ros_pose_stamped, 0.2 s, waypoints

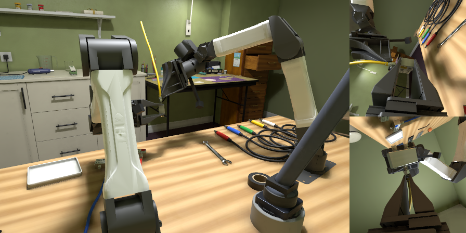R 436 -11 187, -5 96 -28, -96 3 27, 8. L 404 23 152, -4 -100 -2, -23 3 -97, 27. Camera -194 421 363, 76 -58 -31, -60 -80 2
right_pose: {position: {x: 0.4358, y: -0.0111, z: 0.1871}, orientation: {x: -0.496, y: 0.626, z: 0.490, w: 0.348}}
right_gripper: {position: 0.0080}
left_pose: {position: {x: 0.4036, y: 0.0228, z: 0.1519}, orientation: {x: 0.068, y: -0.710, z: 0.695, w: 0.095}}
left_gripper: {position: 0.0270}

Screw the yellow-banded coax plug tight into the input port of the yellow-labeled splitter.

right_pose: {position: {x: 0.4294, y: -0.0121, z: 0.1870}, orientation: {x: -0.475, y: 0.649, z: 0.468, w: 0.367}}
right_gripper: {position: 0.0000}
left_pose: {position: {x: 0.3988, y: 0.0224, z: 0.1516}, orientation: {x: 0.059, y: -0.711, z: 0.693, w: 0.103}}
left_gripper: {position: 0.0170}
